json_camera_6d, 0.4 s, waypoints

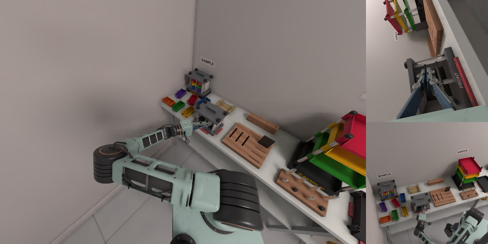R 163 5 751, 96 -21 17, 0 62 78, 1. Base. Camera 649, 0 -63 -78
{"arm": {"position": [0.163, 0.005, 0.751], "rotation": [0.271, 0.753, -0.599, -0.004, 0.623, 0.782], "gripper": 0.001}, "base": [0.000, 0.000, 0.000]}

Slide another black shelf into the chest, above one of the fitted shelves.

{"arm": {"position": [0.164, 0.004, 0.751], "rotation": [0.271, 0.752, -0.601, 0.005, 0.623, 0.782], "gripper": 0.014}, "base": [0.000, 0.000, 0.000]}
